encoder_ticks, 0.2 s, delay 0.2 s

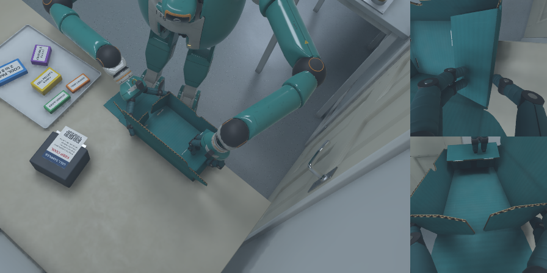R joints 46 36 -48 110 55 -41 85, 451 66 884, 32 81 -50, 93 -36 1, 126, tips 0 -95 132, 12 96 132, -12 90 136. L joints 78 62 -62 79 99 -85 -76, 535 260 929, -5 -22 -98, 31 92 -22, 40, tips 0 31 145, 12 -26 147, -12 -26 146. Torso joints 474. Base. Camera 992 248 1963, -45 0 -89, -34 93 17
2571,2460,1497,3295,2676,1585,3010,126,0,-95,132,12,96,132,-12,90,136,2938,2754,1338,2947,3173,1084,1183,40,0,31,145,12,-26,147,-12,-26,146,474,0,0,2048

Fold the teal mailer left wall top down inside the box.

2573,2454,1495,3289,2673,1585,3010,126,0,-78,141,12,79,143,-12,79,143,2939,2755,1340,2949,3175,1083,1184,28,0,28,144,12,-27,146,-12,-26,146,474,0,0,2048
